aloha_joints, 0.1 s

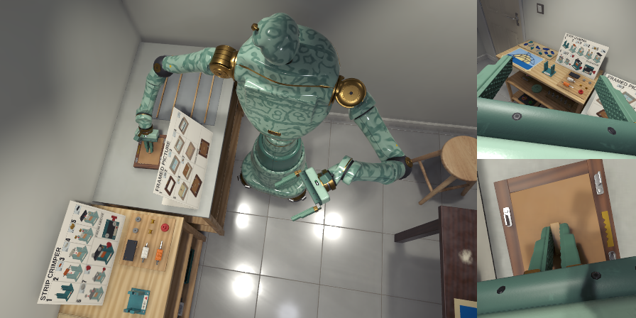R joints -1 71 -41 62 -50 24 -80, 321 -617 46, 50 7 -86, 21 -98 5, 11. L joints 61 52 -32 123 -124 58 -8, 494 137 609, 67 -72 -19, -74 -65 -14, 110. Torso joints 480. Base. Camera 740 141 1659, -30 -17 -94, -32 94 -7
[1.059, 0.900, -0.558, 2.154, -2.172, 1.019, -0.144, 1.00, -0.016, 1.233, -0.724, 1.076, -0.873, 0.424, -1.400, 0.10, 0.480, 0.000, 0.000, 0.000]

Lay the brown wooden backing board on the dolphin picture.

[1.059, 0.900, -0.558, 2.154, -2.172, 1.019, -0.144, 1.00, -0.031, 1.193, -0.670, 1.020, -0.840, 0.482, -1.487, 0.00, 0.480, 0.000, 0.000, 0.000]
